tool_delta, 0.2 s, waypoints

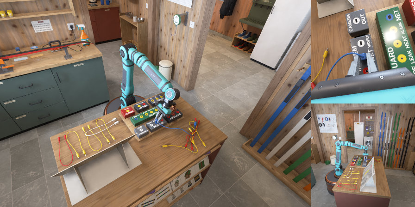R 52 897 810, -41 86 -28, -56 0 83, 21. Base. Camera 979, 3 67 74, 100 -4 0

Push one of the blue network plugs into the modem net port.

R499500501500500500479 B500500500
